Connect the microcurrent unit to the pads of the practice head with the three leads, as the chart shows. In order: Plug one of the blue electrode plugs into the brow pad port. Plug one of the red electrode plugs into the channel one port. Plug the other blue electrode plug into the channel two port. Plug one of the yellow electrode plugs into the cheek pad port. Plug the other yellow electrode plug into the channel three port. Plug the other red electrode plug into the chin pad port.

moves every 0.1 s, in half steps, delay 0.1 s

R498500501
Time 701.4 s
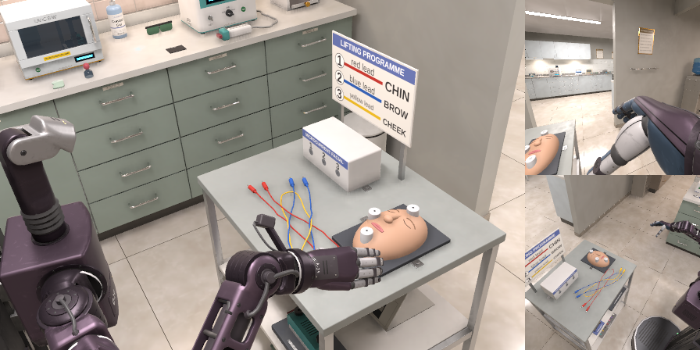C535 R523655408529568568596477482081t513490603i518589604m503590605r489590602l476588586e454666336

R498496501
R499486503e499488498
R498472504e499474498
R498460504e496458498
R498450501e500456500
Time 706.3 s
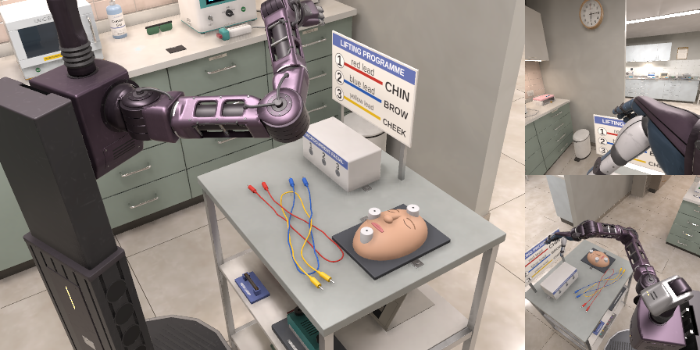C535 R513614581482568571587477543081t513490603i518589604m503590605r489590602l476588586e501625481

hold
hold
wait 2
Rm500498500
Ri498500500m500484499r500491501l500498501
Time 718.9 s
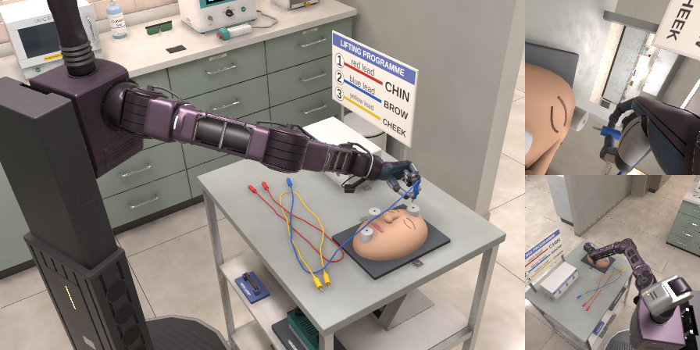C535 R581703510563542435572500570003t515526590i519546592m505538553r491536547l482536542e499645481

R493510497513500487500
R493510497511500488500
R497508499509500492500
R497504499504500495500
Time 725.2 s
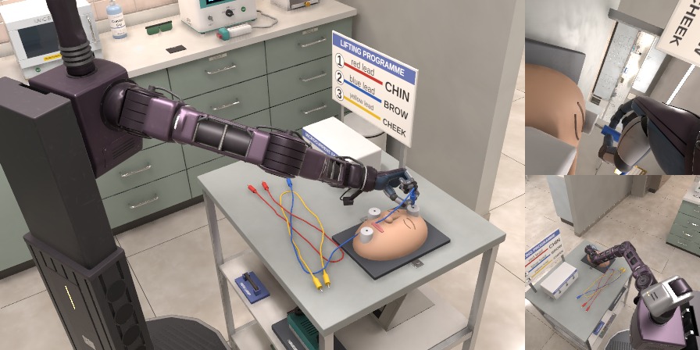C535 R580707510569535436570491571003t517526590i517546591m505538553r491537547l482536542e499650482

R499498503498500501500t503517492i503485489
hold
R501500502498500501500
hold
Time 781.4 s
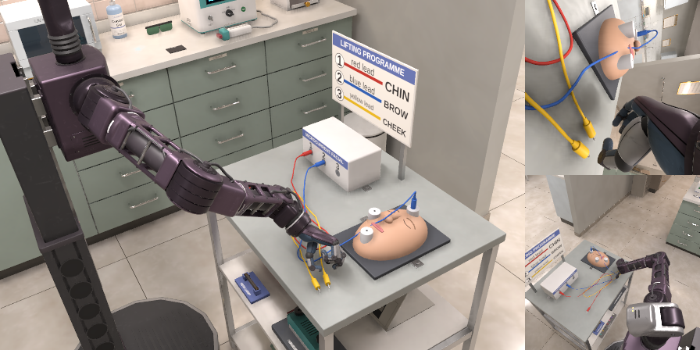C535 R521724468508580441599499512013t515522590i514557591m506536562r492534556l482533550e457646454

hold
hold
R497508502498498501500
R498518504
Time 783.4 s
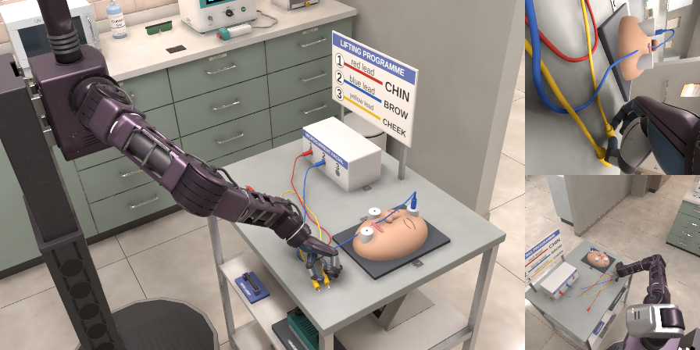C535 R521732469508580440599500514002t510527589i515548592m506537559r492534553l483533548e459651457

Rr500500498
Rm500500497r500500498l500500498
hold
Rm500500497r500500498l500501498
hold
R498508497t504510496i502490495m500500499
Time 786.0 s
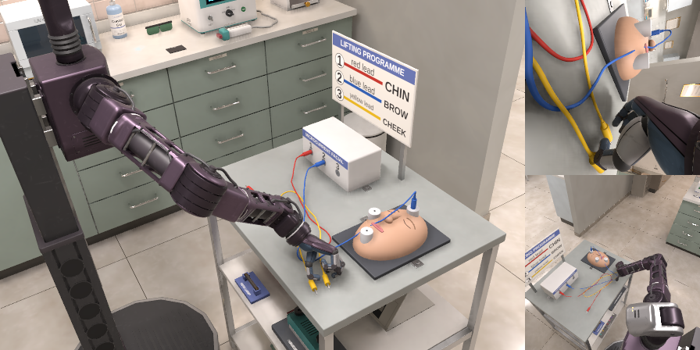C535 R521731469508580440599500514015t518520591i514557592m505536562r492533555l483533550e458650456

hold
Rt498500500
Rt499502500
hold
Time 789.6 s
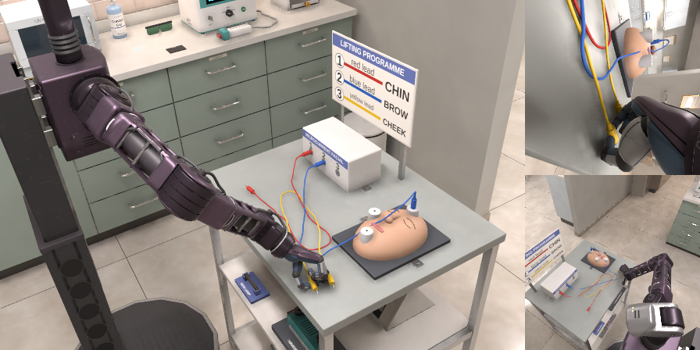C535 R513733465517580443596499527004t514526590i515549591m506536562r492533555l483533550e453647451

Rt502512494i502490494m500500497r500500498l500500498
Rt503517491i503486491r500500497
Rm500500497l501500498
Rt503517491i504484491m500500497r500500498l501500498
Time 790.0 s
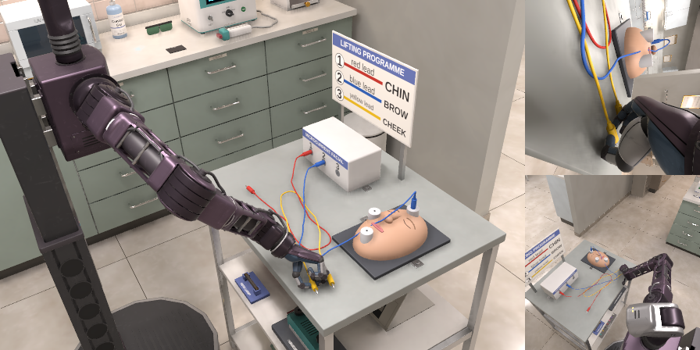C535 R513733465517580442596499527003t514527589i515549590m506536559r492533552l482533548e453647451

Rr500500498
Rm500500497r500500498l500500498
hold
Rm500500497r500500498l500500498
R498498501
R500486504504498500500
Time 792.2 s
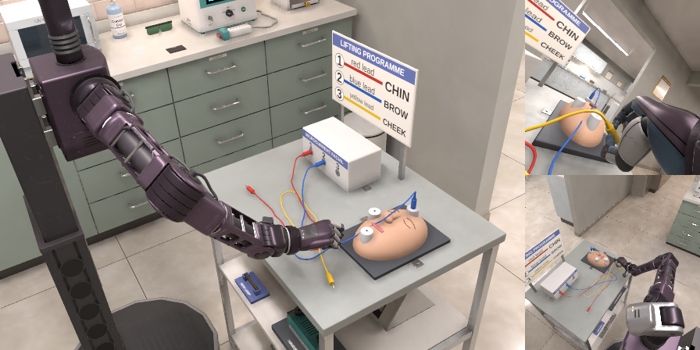C535 R528713483559575529578437504003t515528590i515548591m506538552r491536546l482535542e449644446

R510492515517504496500e486526497
R510492515519506497500e477540493
R511490514524508497500e473548496
R512486516527510497500e473550498
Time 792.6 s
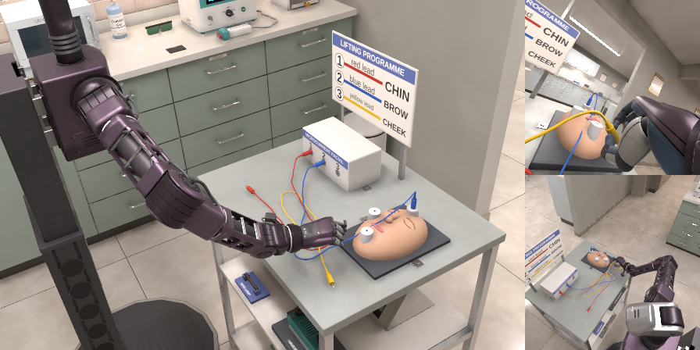C535 R530711487563569537576435492003t515528590i515548591m506538552r491536546l482535542e446651446

R515484516529512498500e473552503
R519484526537518498500e477560512
R526482533545524500500e482570524
R528480537548528505500e484572531
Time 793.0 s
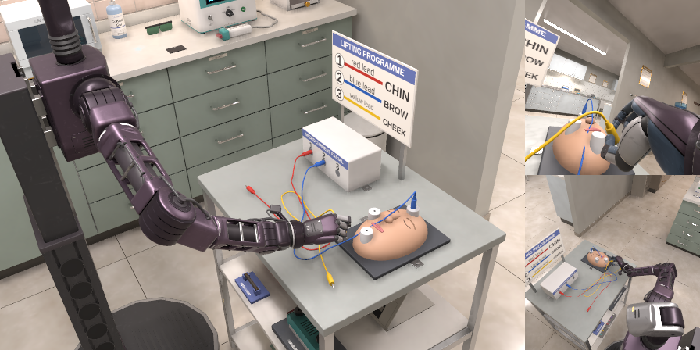C535 R533709490567560544574438474003t515528590i515548591m506538552r491536546l482535542e442659447

R526480538547530510500e488570536
R526482538544532512500e496564543
R526486538543532515500e505556549
R525488536542532521500e520540549
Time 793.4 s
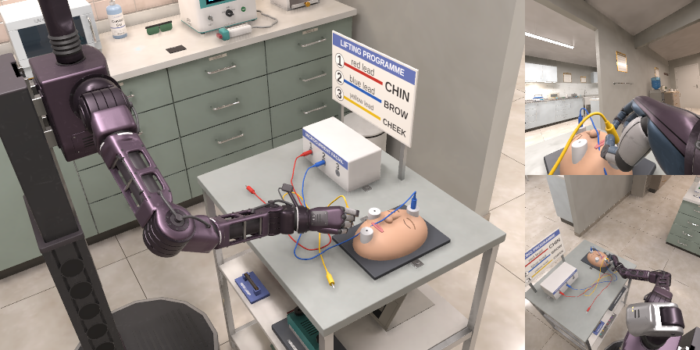C535 R540704498574548547567459438003t515528590i515548591m506538552r491536546l482535542e440676456

R523492533538532526500
R519498530533532529500i502492495m500500501
R516504525527528528500
R512510519520520523500
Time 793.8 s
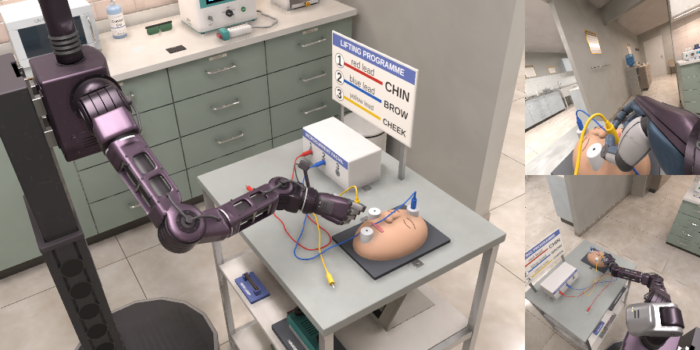C535 R544703503575549544557485419003t515528590i515548591m506538552r491536546l482535542e444679463

R508512512511512514500i501493496
R502508506506506506500
hold
hold
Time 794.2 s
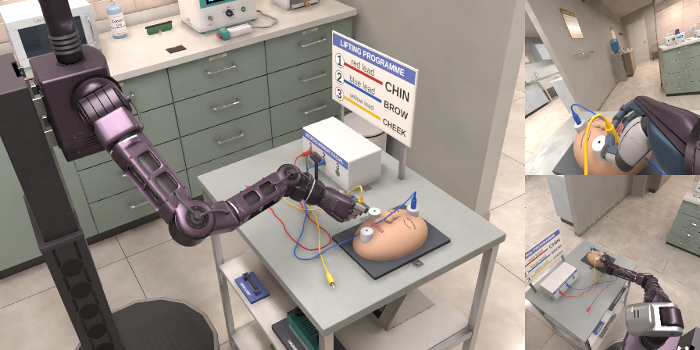C535 R546706506574553541549500413003t515528590i516548591m506538553r491536546l482535542e448681469

R508498505
R517498508500500500500
R530500514502500499500
R538500518503500498500
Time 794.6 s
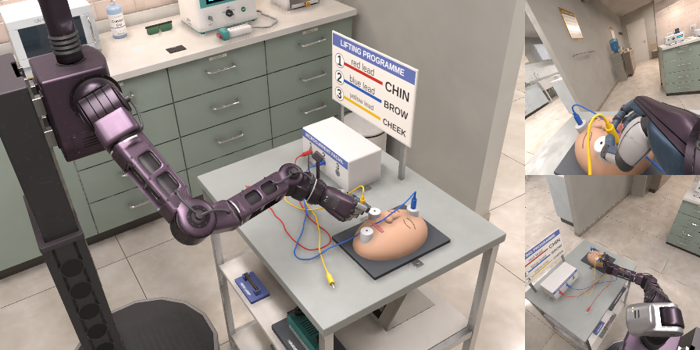C535 R549706507574553542549500413003t515528590i516548591m506538553r491536546l482535542e450682472

R536500515e524496530
R525500513502500496500t501509496i501491494e518496521
R512500507t501507497i501492495
hold
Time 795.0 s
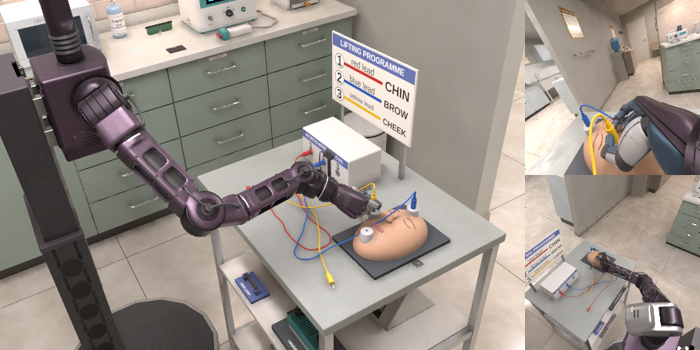C535 R555706510575551543549501413003t515528590i515548591m506538553r491536546l482535542e453681477

hold
hold
hold
R498498501501500497500
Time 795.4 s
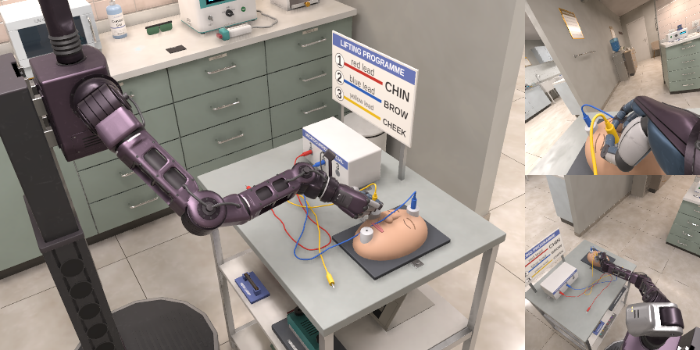C535 R556706510575550543549501413003t515528590i516548591m506538553r491536546l482535542e453681477

R498500501
R498502501
R498504501
R498504501
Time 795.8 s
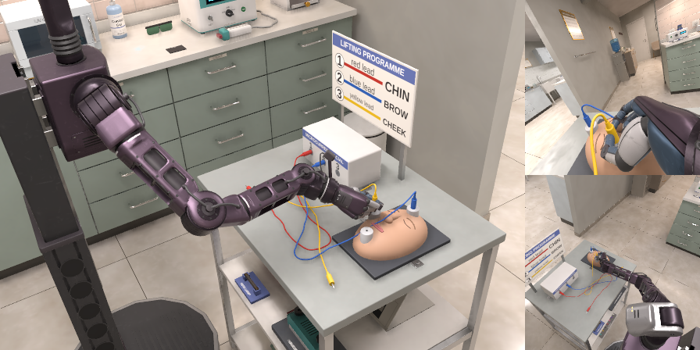C535 R556707510576550543549501413003t515528590i516548591m506538553r491536546l482535542e453682477

R498504501
R498504501
R498504501497500499500
R498504501496500498500
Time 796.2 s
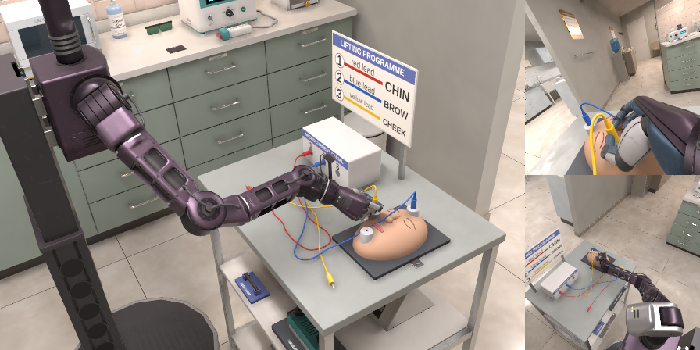C535 R556708510576550543549501413003t515528590i516548591m506538553r491536546l482535542e453682478

R497504502495500496500
R497506502495500496500
R497506502
Rt501509496i502490494
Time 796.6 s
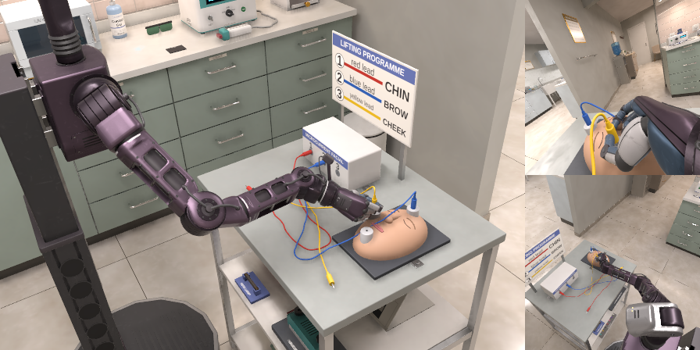C535 R556709510577549541549496413003t515528590i516548591m506538553r491536546l482535542e452683479

Rt501511495i502489493
Rt501513494i500487492
Rt501515492i498487491
Rt502517491i503485489
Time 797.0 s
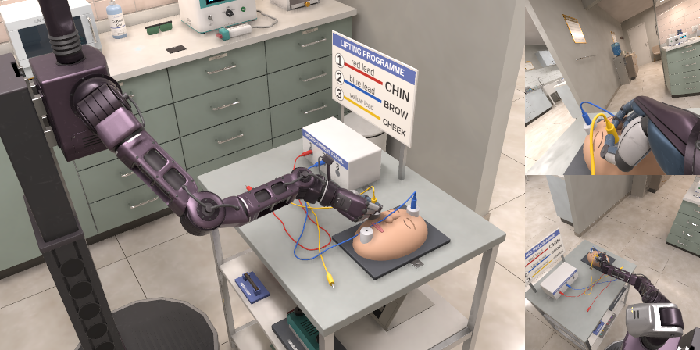C535 R556709510577549541549497413003t515528590i516548591m506538553r491536546l482535542e452683479

R498504501498500501500
R499508503497500499500
R498512504496500498500
R498514504494500499500
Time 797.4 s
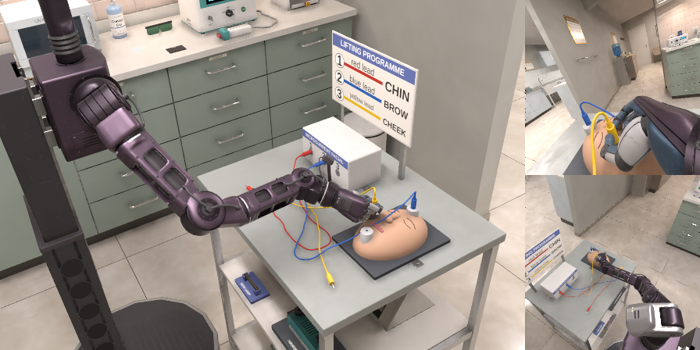C535 R556709510577549540549495413003t515528590i515548591m506538553r491536546l482535542e453683479

R498512504494500499500
R498514504494500499500
R498516504496500498500
R499518506496500498500
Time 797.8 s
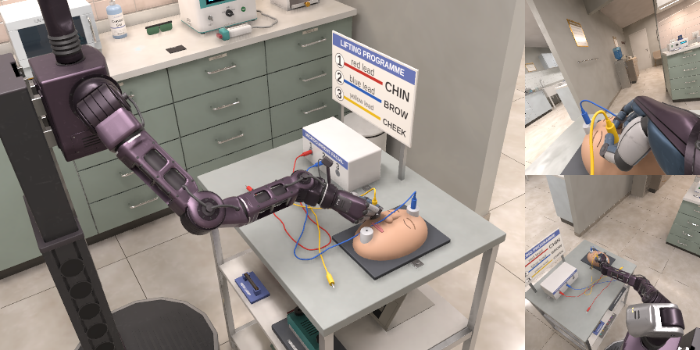C535 R556710510578549539549491413002t516528589i515548591m506538553r491536546l482535542e452684480

R499520506494500499500
R498520504494500499500t499515493
R498522504494500499500
R498522504494500499500
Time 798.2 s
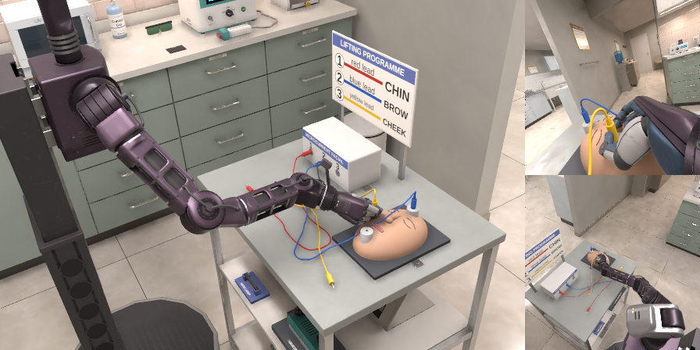C535 R556712510579549537548487413001t518529589i515549591m506538553r491536546l482535542e452685482

R498518504
hold
R498518504
hold
Rt499514492i504484490
R498516504
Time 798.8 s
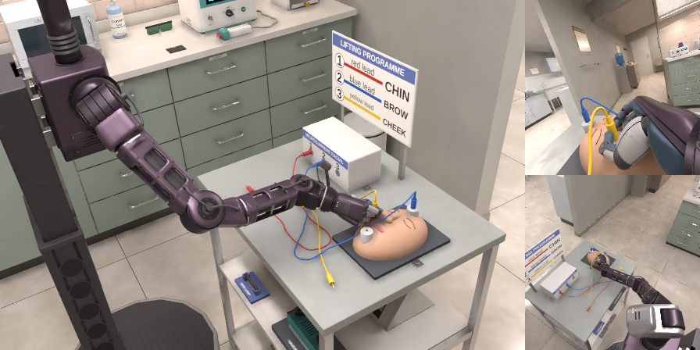C535 R556712510580548536548485414001t518530589i515549591m506538553r491536546l482535542e452685483

R498508504
R498502504t499511495i503487493
R498500504t499504498i501495498
Rt500499500i500501500
Rt500497501i500503500
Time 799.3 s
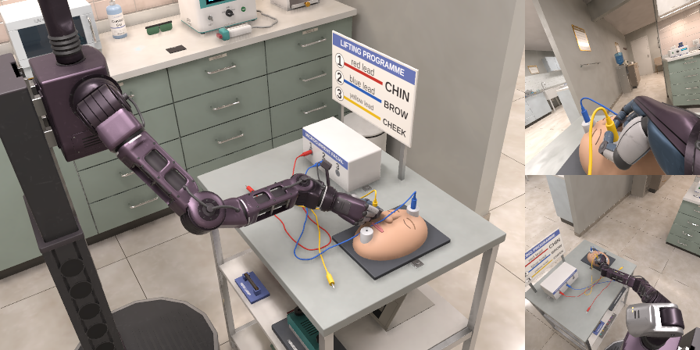C535 R556712510579549536548485414001t518530589i515549591m506538553r491536546l482535542e452685482

Rt500496501i499503499
hold
Rt500499500i500501500
Rt500500499
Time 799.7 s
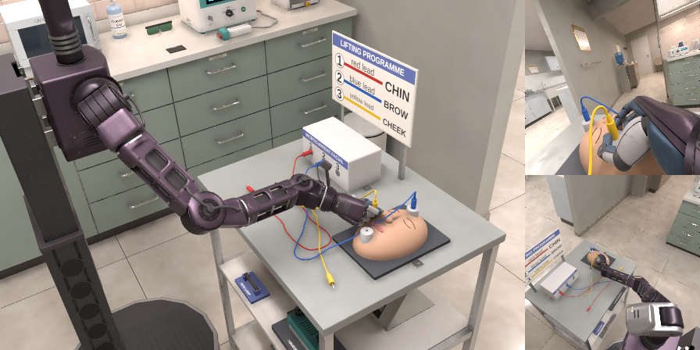C535 R556712510579549536548485414007t518526590i515553591m506538553r491536546l482535542e452685482

Rt499497500i499504501m500500501r500499501l500499501
R493498497t498496500m500499505r501497503l501497502
R490498495t497496501i499504500m500498506r500499504l500499503
R491498496t497498501i500502500m500499506r500499503l501499505
Rt498499501m500500505r500500505
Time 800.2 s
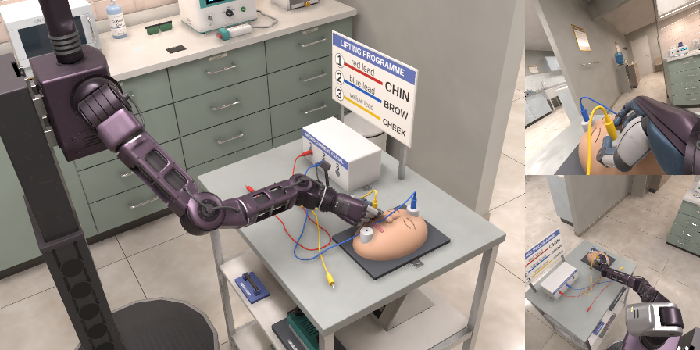C535 R555712510579549536548486414012t516522590i514557592m506536557r492534549l482533544e451686481

Rl500500503
Rr500500504
Rr500500502l500500501
R491496496497500499500i500499500
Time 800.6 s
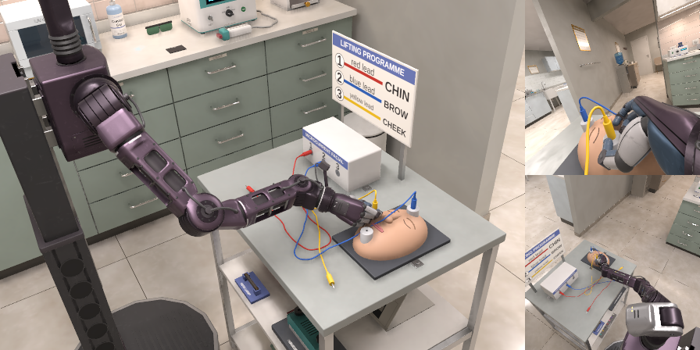C535 R555712510579549536548485414013t515522591i514558592m506536562r492534555l482533549e451686481

R479490490496498500500
R470482479487494506500l500500501e490480452
R464476470474490514500t500501500
R461474465462486522500
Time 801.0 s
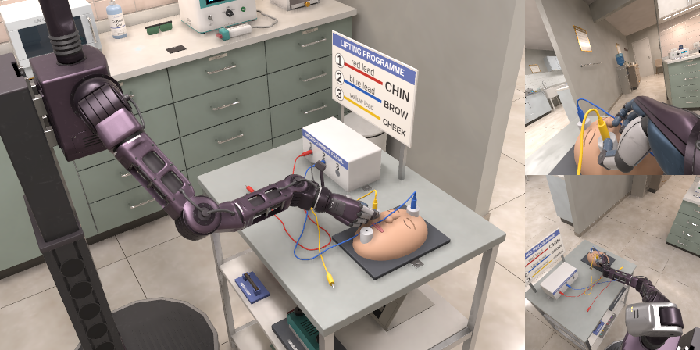C535 R552711507578552535550483415013t515521591i514557591m506536562r492534555l482533549e449684476

R460474464455482526500
R460476464451480527500
R463482464451480527500
R466486462451480527500
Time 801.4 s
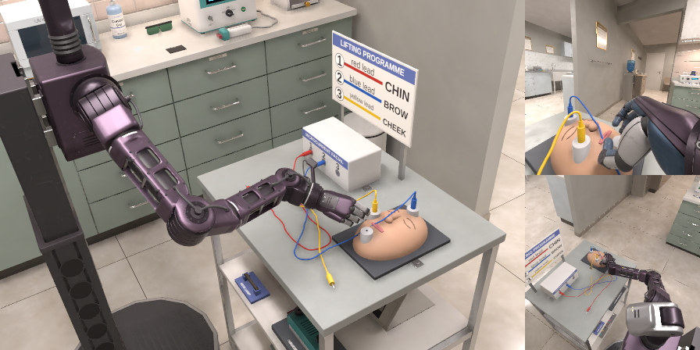C535 R542706499562575523565467431012t515522591i514557591m506536562r492534555l482533550e449671460

R467490464452480528500
R467494464452482528500
R468498466451482527500
R471504466451480527500
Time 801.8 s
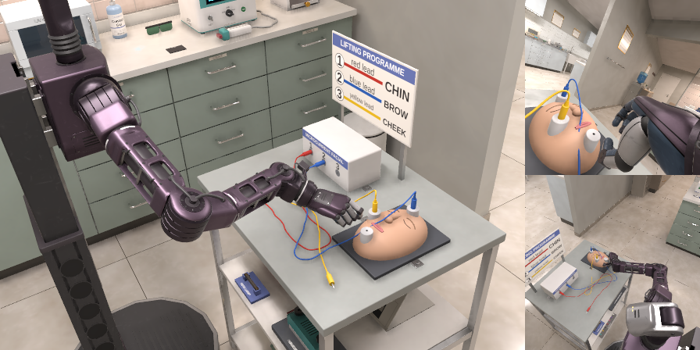C535 R535705490545589502579461453012t515522591i514557591m506536562r492534555l482533550e449660453

R474508467452480528500
R472512468452482528500
R472518468451482527500
R473524470451482527500
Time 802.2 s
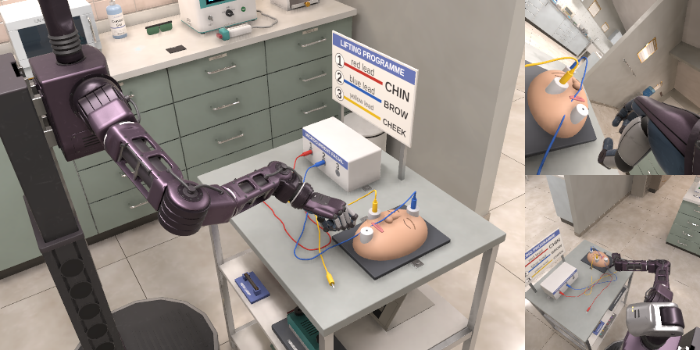C535 R530707482529592475591465477012t515522591i514557591m506536562r492534555l482533550e450655451

R474528471451482527500
R476532473451482527500
R476536473451482527500
R478542476453482527500
